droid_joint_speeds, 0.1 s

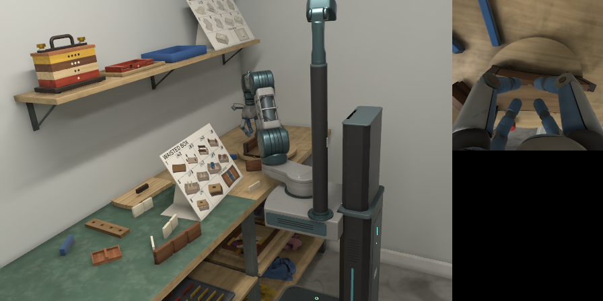R joints 22 27 24 86 7 64 72, 490 -411 133, 3 -11 -99, -60 -80 7, 39, tips 0 -29 158, 29 0 158, 0 29 158, -29 0 158. Torso joints 578. Base. Camera -485 1410 817, 50 -79 -35, -86 -51 -9

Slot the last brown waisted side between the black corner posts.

[-0.30, 0.19, -0.79, 1.06, -0.21, -0.23, -0.50, 0.75, 0.000, 0.000, 0.000, 0.000, 0.000, 0.000, 0.000, 0.000, 0.000, 0.000, 0.000, 0.000, 0.000, 0.000, 0.000, 0.00]
